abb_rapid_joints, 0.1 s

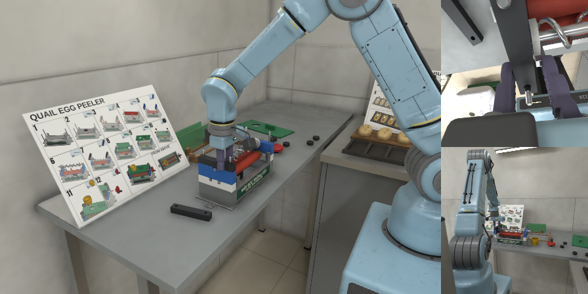R joints -20 28 -3 107 -12 52 3, 518 144 123, 1 0 -100, 0 -100 0, 27. Torso joints 585. Base. Camera 109 755 474, 52 -77 -38, -83 -56 0
MoveAbsJ [-19.8,27.8,-2.9,107.2,-12.2,52.1,2.6], vmax, fine, tool0;
g_MoveTo 27.2;
Set_torso [584.6];
Set_base [0.0,0.0,0.0];

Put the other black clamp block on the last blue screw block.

MoveAbsJ [-20.0,27.1,-3.0,106.6,-12.7,53.5,2.4], vmax, fine, tool0;
